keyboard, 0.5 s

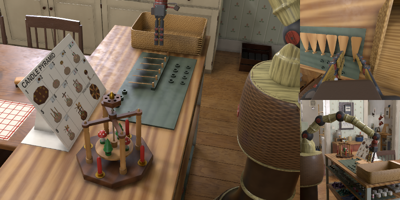R 63 800 1693, -1 96 -27, 15 27 95, 43. Base. Camera 907, 1 57 82, 100 -2 0

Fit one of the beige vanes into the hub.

> d5 f31 w10 q3
